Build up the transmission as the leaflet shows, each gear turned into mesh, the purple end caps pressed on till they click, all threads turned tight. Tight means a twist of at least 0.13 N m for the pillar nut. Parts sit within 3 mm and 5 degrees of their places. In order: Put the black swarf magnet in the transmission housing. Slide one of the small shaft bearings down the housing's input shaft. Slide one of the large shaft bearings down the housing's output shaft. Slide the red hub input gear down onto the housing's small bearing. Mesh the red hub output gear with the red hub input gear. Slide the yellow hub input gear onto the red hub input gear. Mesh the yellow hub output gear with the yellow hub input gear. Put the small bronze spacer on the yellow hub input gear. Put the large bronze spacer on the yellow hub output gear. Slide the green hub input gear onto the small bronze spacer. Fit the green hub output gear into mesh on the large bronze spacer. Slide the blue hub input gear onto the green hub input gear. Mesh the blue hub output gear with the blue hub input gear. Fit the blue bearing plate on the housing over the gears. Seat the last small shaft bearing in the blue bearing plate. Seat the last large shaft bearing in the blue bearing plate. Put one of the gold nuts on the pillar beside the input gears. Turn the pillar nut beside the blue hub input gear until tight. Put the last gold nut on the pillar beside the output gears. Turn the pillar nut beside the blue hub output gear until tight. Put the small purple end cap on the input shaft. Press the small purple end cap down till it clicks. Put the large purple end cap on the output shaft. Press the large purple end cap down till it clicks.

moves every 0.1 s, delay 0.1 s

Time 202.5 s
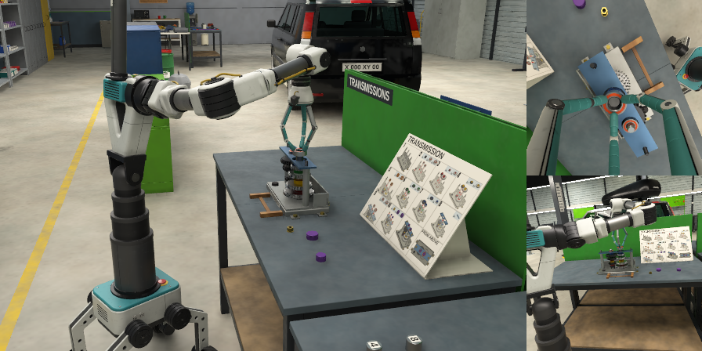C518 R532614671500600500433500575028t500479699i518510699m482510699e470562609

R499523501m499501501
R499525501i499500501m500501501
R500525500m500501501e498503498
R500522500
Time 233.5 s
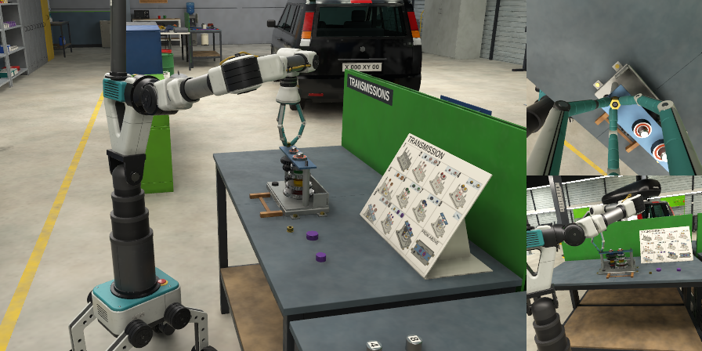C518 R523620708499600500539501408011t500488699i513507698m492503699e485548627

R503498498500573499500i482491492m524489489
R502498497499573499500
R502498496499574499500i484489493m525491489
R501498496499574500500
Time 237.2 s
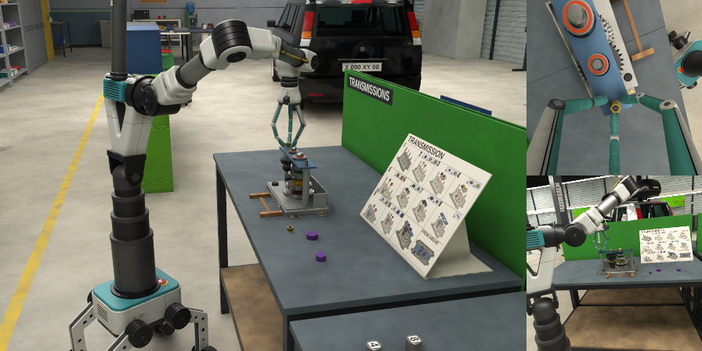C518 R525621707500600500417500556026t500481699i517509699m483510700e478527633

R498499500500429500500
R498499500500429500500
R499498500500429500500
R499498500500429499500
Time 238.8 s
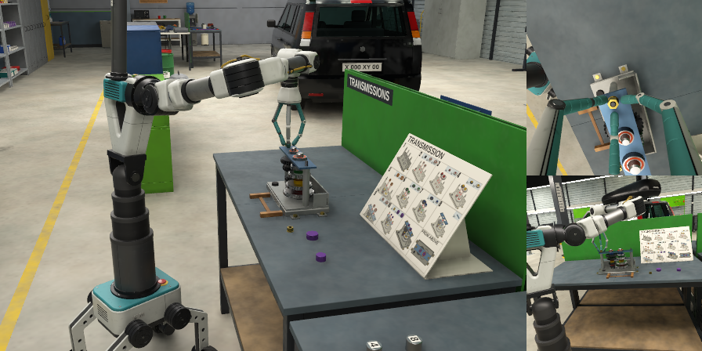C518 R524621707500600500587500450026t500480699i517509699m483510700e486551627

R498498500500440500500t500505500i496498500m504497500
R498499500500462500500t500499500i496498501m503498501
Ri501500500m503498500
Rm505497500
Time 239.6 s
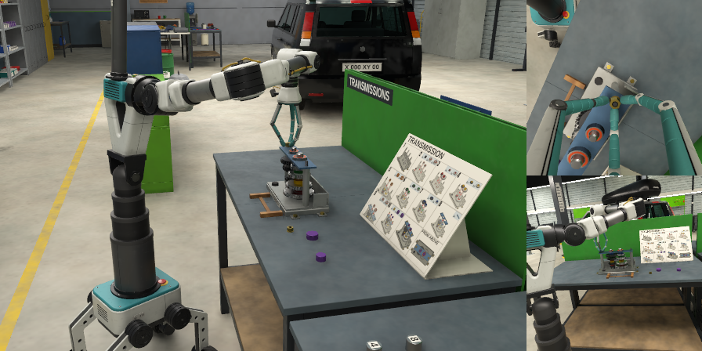C518 R525621707500600500598500522015t500485699i515508700m492505700e487552627

Rt500511496i484491494m515491493
Rt500506498i488494495m510494495
Rt500503499i491495497m508495497
R499497500t500502499i493496497m506496497
R499495500t500501500i494497498m505497498
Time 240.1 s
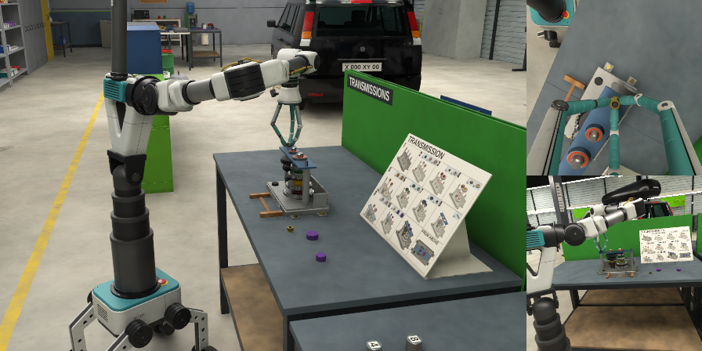C518 R524621707500600500598500522013t500486698i514508699m492505699e487552627

R498493500
R498490500i495498498m504498498
R498488500t500502499
R498486500m503498499
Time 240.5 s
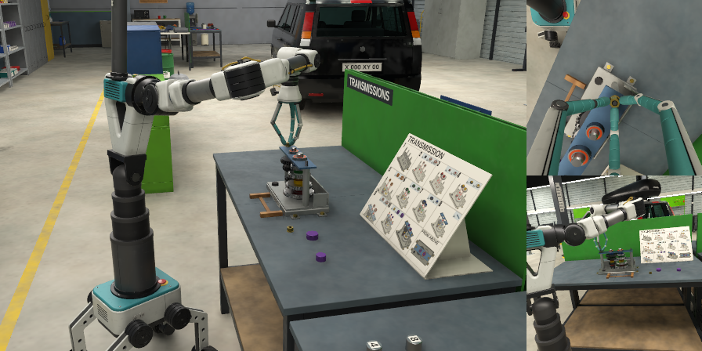C518 R525619707500600500598500522014t500486699i514508699m492505699e487552627

R498488499t500501500m502498499
R499491500i500499500
Rt500497501i504501502m497501501
Rt500503501i500499502m501500502
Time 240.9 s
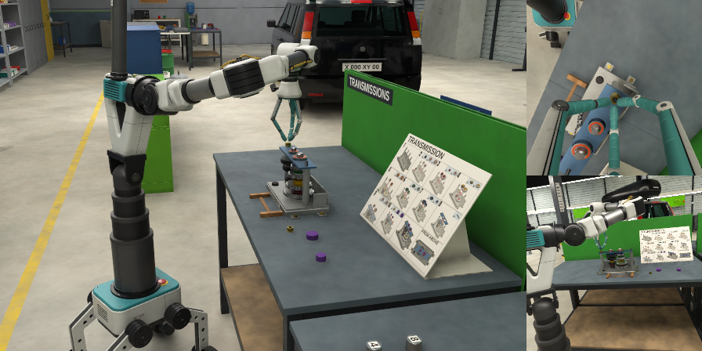C518 R525616707500600500598500522007t500487699i510506698m495503698e486550627

Rt500503501
R498499500t500504500i496498500m503498500
Rt500505500i495498500m503498500
Rt500495500i503502500m491505500
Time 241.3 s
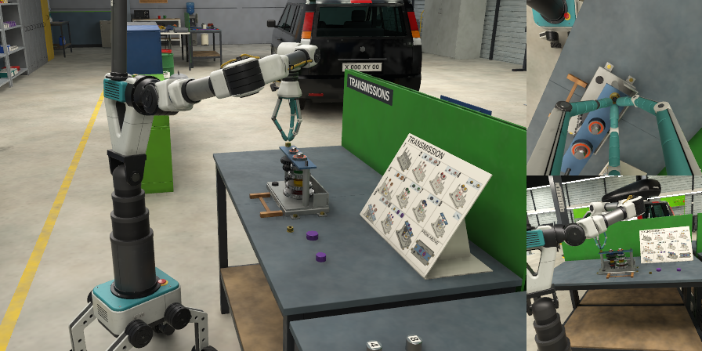C518 R525616707500600500598500522003t500490699i509505699m496502699e486550627

Rt500489500i509506500m486508500
Rt500489500
hold
hold
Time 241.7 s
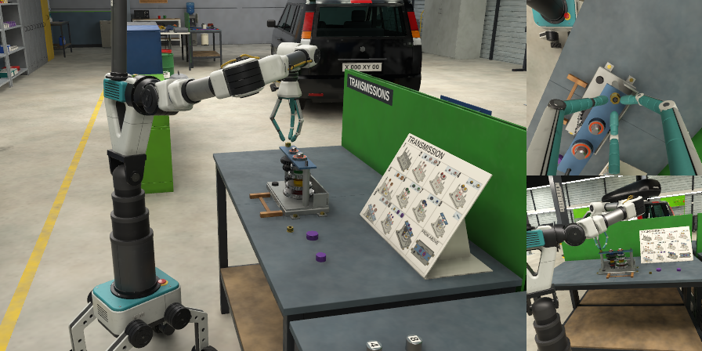C518 R524616707500600500598500522026t500480700i517510700m484510700e486550627

Ri501500500
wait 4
R499503500
R499507500
R498512500
R498512500
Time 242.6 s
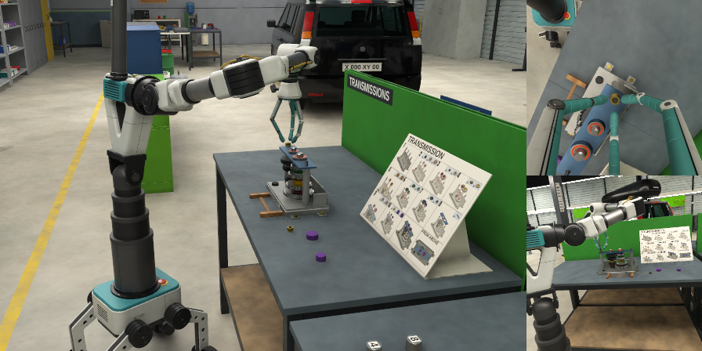C518 R525617707500600500598500522028t500480700i518510700m483510700e487551627

R498509500
hold
hold
hold
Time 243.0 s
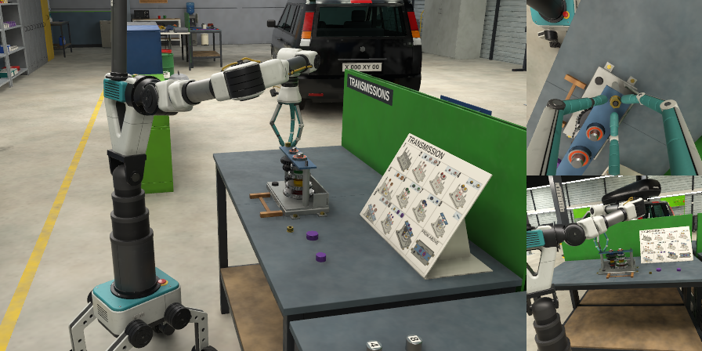C518 R524620707500600500598500522028t500480700i518510700m483510700e487552627

hold
R499499501500486500500t500501500i499499500m501500500
R499499501500472500500t500503500i497498500m503498500
R499499500500460500500t500506500i495497500m504497500
R498498500500459500500m504497500
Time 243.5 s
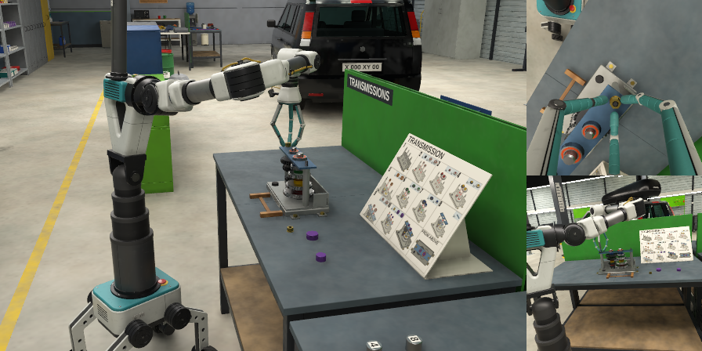C518 R525621707500600500590500544022t500483700i516509700m485508700e487553627

R498498500500470500500t500506500i499500500m505497500
Rt500505500i500499499m505498500
Rt500506500m505498500
Rt500500499m505497500
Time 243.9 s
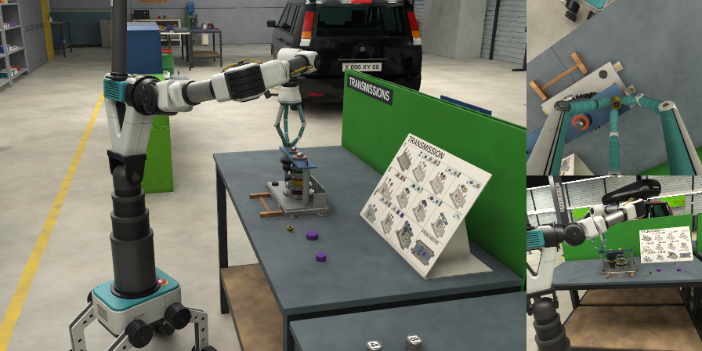C518 R524620707500600500575500566015t500488700i516510700m490506700e487553627

Rt500502499m501499499
Rt500509497i490493497m509495496
R498499500500512500500t500517494i481488493m517491492e501508498
R498499500500534499500t500521492i475485489m523487489
R498499501500554499500i475484489
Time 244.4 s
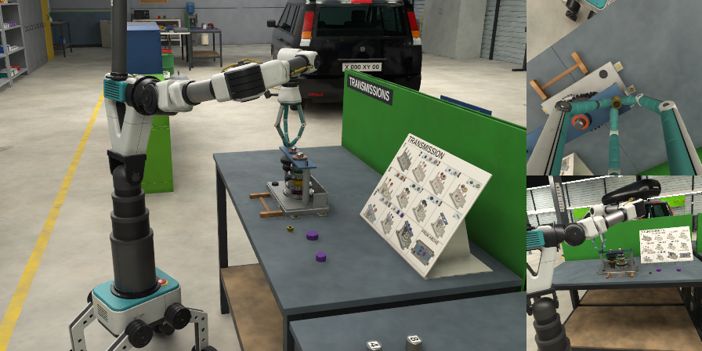C518 R525621707500600500577501564011t500490699i515510700m493504699e487553627

R498498501500567499500
R499498501500571500500i475484489m521490490
R500498502501573500500
R500498502500573500500
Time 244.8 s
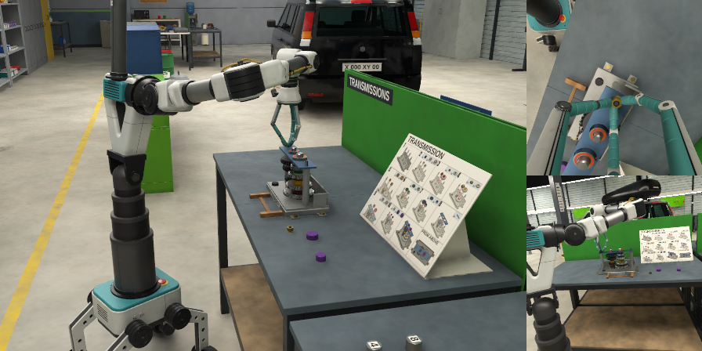C518 R524621707500600499600500505009t500490699i515509699m494502698e487553626

R501498502500574499500m520492491
R502498502500574499500e498496500
R503498501500574499500
R504498500500573499500
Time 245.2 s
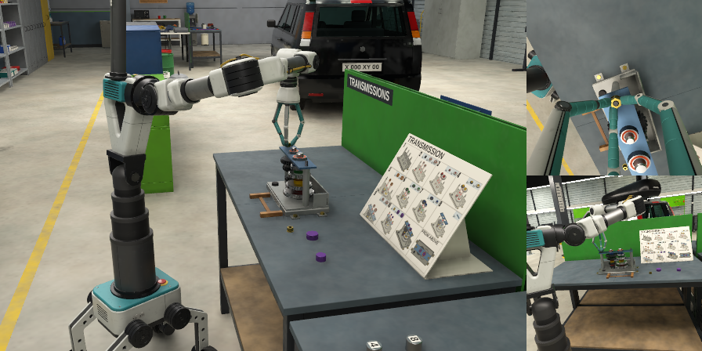C518 R523621707499600500572500430009t500490699i515508699m494502698e486550627

R505498499500573499500
R505498499499574499500i478485489m522494490
R504499498499574499500i480484490m523496490
R504499497499574499500e496488501
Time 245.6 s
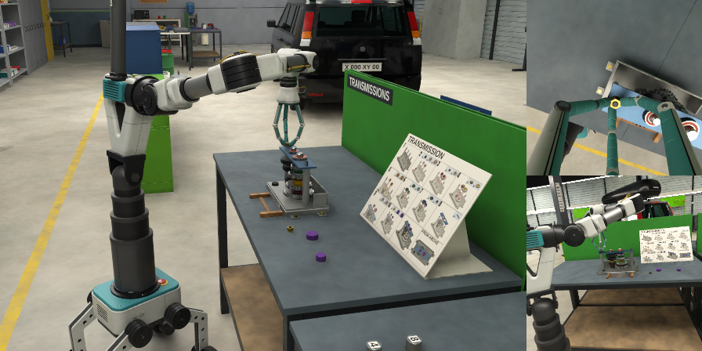C518 R523621708499600500499500400010t500489700i511510699m492500699e485547627

R504499496499574499500i483482491m525497490
R504498495499574499500
R503498494499574499500
R502499493498573499500i483480490m526497489
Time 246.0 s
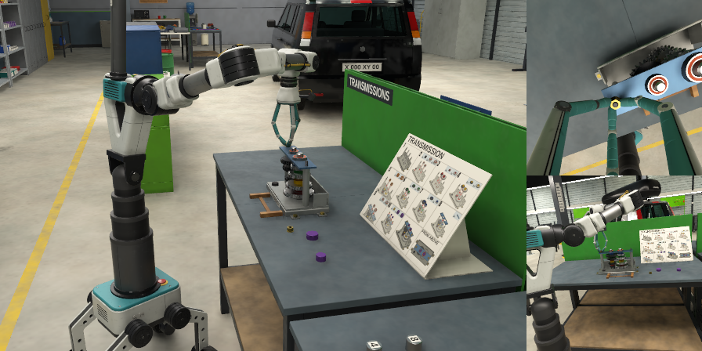C518 R524621709499600501426500433010t500489699i511510699m492500699e484542628

R501499493499573500500t500521492i480484490m524490489
R501499493499573500500
R500498493499574500500
R498498495499574500500i487478491m526496489
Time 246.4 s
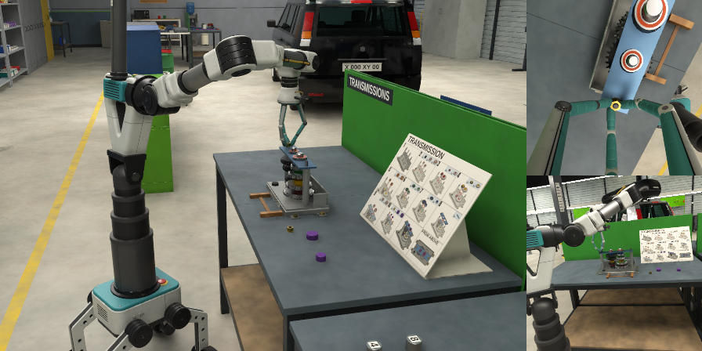C518 R525621708500600501402500519010t500492699i504516698m492494698e480533630

R496497498499573500500t500517493i488478492m520500492
R496497500499573500500
R497497500499573500500
R498497500500573500500t500513495i492479494m517502494e491474517
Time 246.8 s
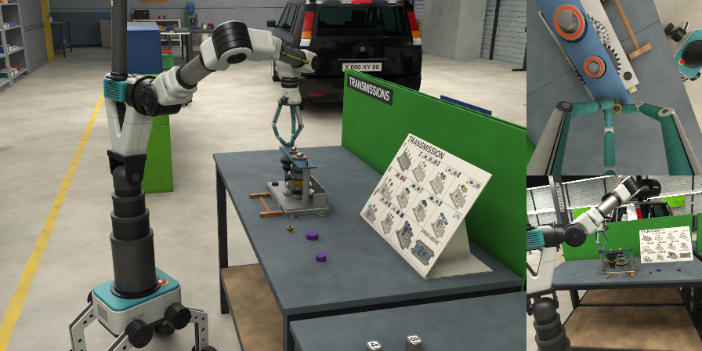C518 R525621707500600500439500579010t500494698i502518697m494491696e478525634

R499497501500573500500t500510497i496481496m515504496
R500497501501561500500t500505498i497492498m508501498
R500498501500539500500t500501500i498501500m501499500
Rt500500499i496502499m500500499
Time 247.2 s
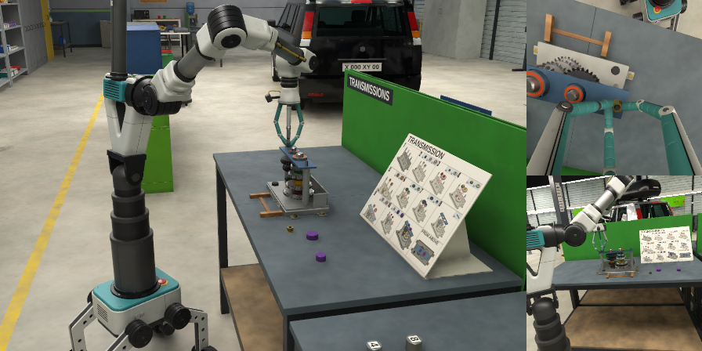C518 R524621707500600500514500599011t500493699i507516699m492492697e474516640

Rt500500499i498502499
Rt500499499i501501499m501502499
Rt500499500i502501500m500503500
Rt500492501i509499501m493510502
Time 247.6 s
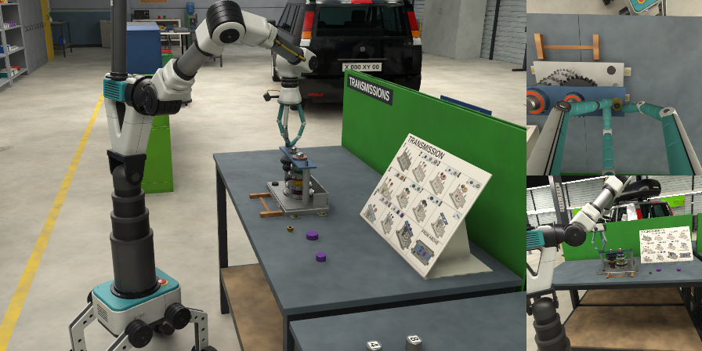C518 R525621707499600500530501596016t500490698i504519697m490491696e473514642

Rt500490501i510495502m492510502
Ri508493501m495512502
Ri504494501m499509501
Rt500500501i502496500
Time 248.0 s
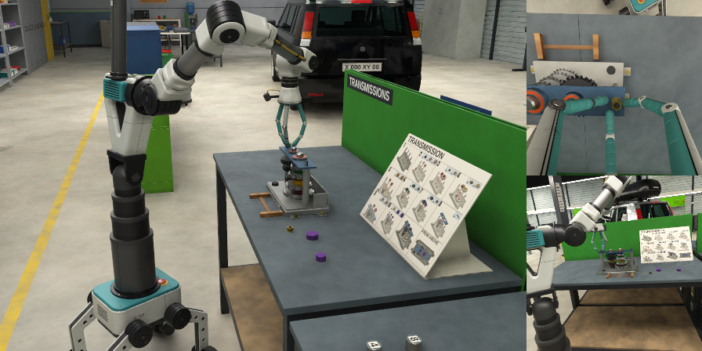C518 R525621707500600500529500596025t500480699i515513699m483505699e473514642

Rt500501500i501497500m500503500
R498499500500488499500m500502501
R498499500500467500500
R498499500500446500500
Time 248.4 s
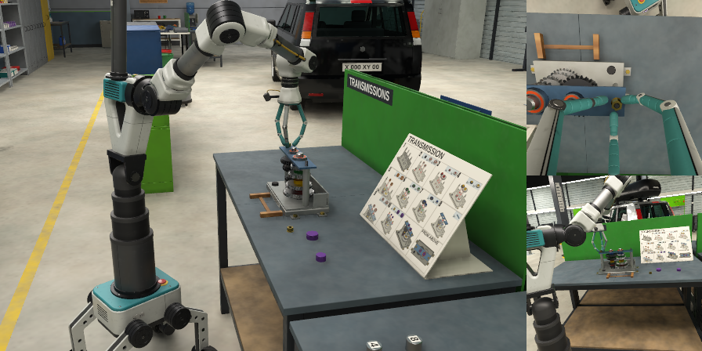C518 R525621707500600500527500596026t500481699i517510699m483509699e473514642

R499499500500434500500
R499499500500430500500
R498499500500429500500
R498499500500429500500
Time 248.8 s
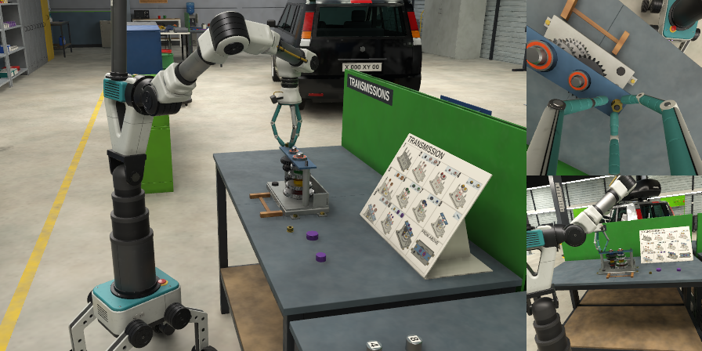C518 R525621707500600500463500593026t500481699i517510699m483510700e477522636

R498499500500429500500
R499498500500429500500
R498498500500429500500
R498498500500429500500
